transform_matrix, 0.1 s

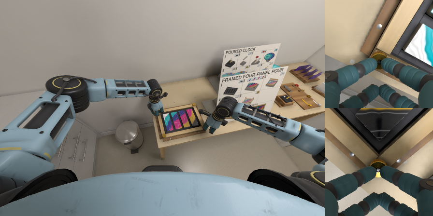R 371 -271 45, -1 0 -100, 86 -51 -1, 3, tips 18 -11 128, 19 9 129, -19 5 127, -19 -5 127. L 477 40 45, 1 0 -100, -76 -65 -1, 4, tips 19 10 129, 19 -10 129, -19 -6 128, -19 7 128. Base. Head 0 57. Camera 122 -1 648, 54 0 -84, 0 -100 0
right matrix: 0.509 0.861 -0.006 0.371 0.861 -0.509 0.002 -0.271 -0.001 -0.007 -1.000 0.045; gripper: 0.003; thumb: 0.018 -0.011 0.128; index: 0.019 0.009 0.129; middle: -0.019 0.005 0.127; ring: -0.019 -0.005 0.127
left matrix: 0.654 -0.757 0.007 0.477 -0.757 -0.654 0.000 0.040 0.005 -0.005 -1.000 0.045; gripper: 0.004; thumb: 0.019 0.010 0.129; index: 0.019 -0.010 0.129; middle: -0.019 -0.006 0.128; ring: -0.019 0.007 0.128
base: 0.000 0.000 0.000
head: 0.001 1.001

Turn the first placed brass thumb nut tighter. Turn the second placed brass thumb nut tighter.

right matrix: 0.582 0.813 -0.007 0.369 0.813 -0.582 -0.005 -0.270 -0.008 -0.003 -1.000 0.043; gripper: 0.000; thumb: 0.018 0.005 0.120; index: 0.019 -0.017 0.113; middle: -0.019 -0.016 0.114; ring: -0.019 0.016 0.114
left matrix: 0.599 -0.800 -0.003 0.478 -0.800 -0.599 0.000 0.041 -0.002 0.002 -1.000 0.043; gripper: 0.000; thumb: 0.019 0.004 0.127; index: 0.019 0.001 0.125; middle: -0.019 0.001 0.125; ring: -0.019 0.000 0.125
head: 0.004 1.000
